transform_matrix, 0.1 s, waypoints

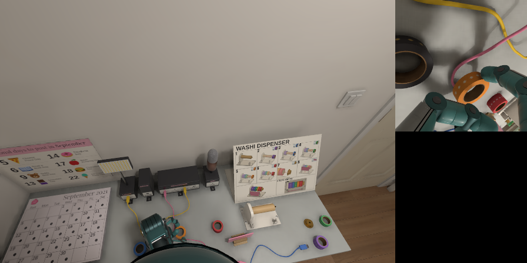R 342 31 25, 18 -51 -84, 27 -79 54, 49, tips 0 30 106, 32 18 154, -27 16 153. Base. Camera 109 -14 913, 67 -12 -74, -18 -98 0
matrix: 0.946 0.270 0.181 0.342 0.325 -0.795 -0.513 0.031 0.005 0.544 -0.839 0.025; gripper: 0.049; thumb: 0.000 0.030 0.106; index: 0.032 0.018 0.154; middle: -0.027 0.016 0.153
base: 0.000 0.000 0.000

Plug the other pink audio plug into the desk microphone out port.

matrix: 0.946 0.270 0.179 0.317 0.324 -0.791 -0.519 0.041 0.002 0.549 -0.836 0.032; gripper: 0.034; index: 0.026 0.014 0.152; middle: -0.021 0.012 0.150
